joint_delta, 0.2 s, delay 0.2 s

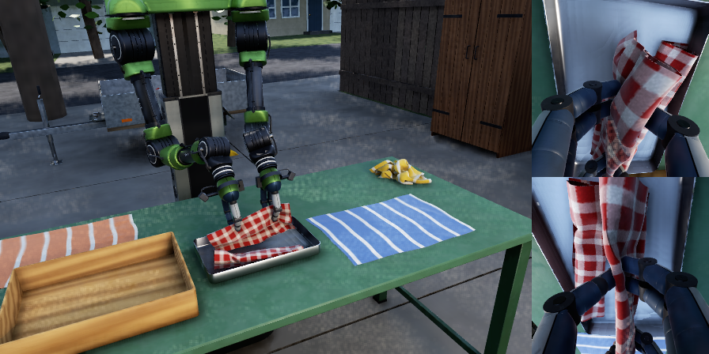R joints -18 12 98 -12 -65 -156, 608 -60 91, 12 10 -99, -99 6 -12, 0, tips 0 -7 144, 12 8 146, -12 8 146. L joints -21 14 96 -16 -66 -159, 613 56 94, 12 0 -99, 99 -1 12, 0, tips 0 6 143, 12 -7 145, -12 -8 146. Torso joints 638. Base. Camera 1601 -354 673, -86 34 -39, 39 92 -5

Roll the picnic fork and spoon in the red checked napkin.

R486464519416636559501t500503499i500498499m500499499 L490463521425639551501t500497499i500503499m500503498 B500500500
